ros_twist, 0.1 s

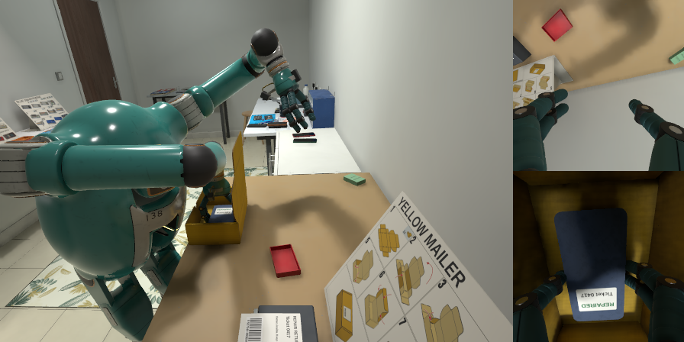R 175 198 822, -1 0 -100, -91 -41 1, 79, tips 0 -53 146, 12 43 147, -12 43 147. L 457 273 1153, 49 0 -87, -2 100 -1, 88, tips 0 53 145, 12 -52 146, -12 -52 147. Base. Camera 718 -500 1357, -45 80 -39, 89 46 -7

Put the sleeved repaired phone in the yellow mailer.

right_twist: {linear: {x: 0.000, y: 0.000, z: 0.000}, angular: {x: 0.00, y: 0.00, z: 0.00}}
right_gripper: {position: 0.085}
right_thumb: {thumb_x: 0.000, thumb_y: -0.016, thumb_z: 0.001}
right_index: {index_x: 0.000, index_y: 0.016, index_z: 0.001}
right_middle: {middle_x: 0.000, middle_y: 0.016, middle_z: 0.001}
left_twist: {linear: {x: 0.000, y: 0.000, z: 0.000}, angular: {x: 0.00, y: 0.00, z: 0.00}}
left_gripper: {position: 0.088}
left_thumb: {thumb_x: 0.000, thumb_y: 0.000, thumb_z: 0.000}
left_index: {index_x: 0.000, index_y: 0.000, index_z: 0.000}
left_middle: {middle_x: 0.000, middle_y: 0.000, middle_z: 0.000}
cmd_vel: {linear: {x: 0.000, y: 0.000}, angular: {z: 0.00}}
